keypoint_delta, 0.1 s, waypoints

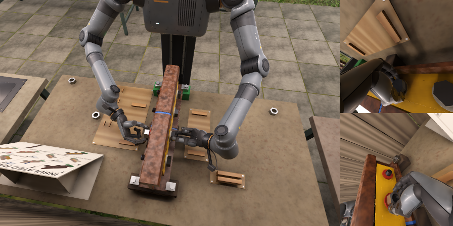R -109 681 303, 99 0 -16, -13 56 -82, 34, tips 17 21 124, 26 71 125, 6 72 125, -13 40 66. L 20 683 290, -99 1 15, -10 -79 -60, 35, tips 17 -18 124, 26 -70 125, 6 -68 125, -13 -40 67. Base. Camera 795, 0 86 51, 100 0 0

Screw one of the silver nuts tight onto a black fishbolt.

R500498501499510484503493514t502523494i499490497m500489496r500500497 L499501500502511511498485488t503469492i499512496m500513494r500500497 B500500500
